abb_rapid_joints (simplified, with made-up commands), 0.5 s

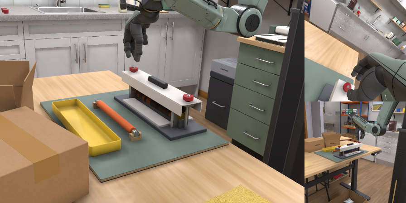R joints -15 13 101 -40 -111 78, 565 -2 169, 0 0 -100, 19 -98 0, 38, tips 20 28 148, 31 85 150, 8 84 149, -13 48 80. Torso joints 769. Base. Camera 714 1079 421, -19 -91 -36, -98 18 5
MoveAbsJ [-14.5,13.3,100.5,-39.9,-111.0,78.1], v10, fine, tool0;
g_MoveTo 37.6;
Set_thumb [19.6,27.9,148.4];
Set_index [30.9,84.8,149.6];
Set_middle [7.8,84.5,149.4];
Set_ring [-13.5,48.2,79.9];
Set_torso [768.6];
Set_base [0.0,0.0,0.0];

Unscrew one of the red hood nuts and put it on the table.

MoveAbsJ [-14.5,13.3,98.7,-39.6,-110.4,80.2], v20, fine, tool0;
g_MoveTo 37.9;
Set_thumb [19.8,27.8,148.4];
Set_index [30.8,85.0,149.6];
Set_middle [7.8,84.6,149.4];
Set_ring [-13.5,47.5,79.7];
